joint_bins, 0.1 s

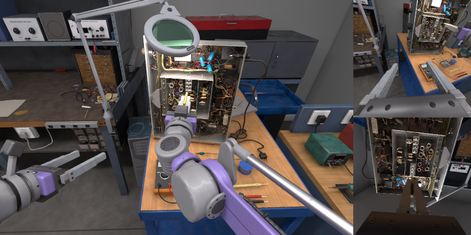R joints -28 -8 89 75 -39 -76, 550 -45 1241, 99 -17 0, 17 99 0, 7. L joints 35 -32 80 75 59 107, 379 222 1176, 85 -37 -37, -31 -93 21, 80. Torso joints 242. Camera 47 -2 1533, 81 -2 -58, -3 -100 0

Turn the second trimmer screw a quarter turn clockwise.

129 129 128 128 129 128 1 128 128 128 128 128 128 255 128
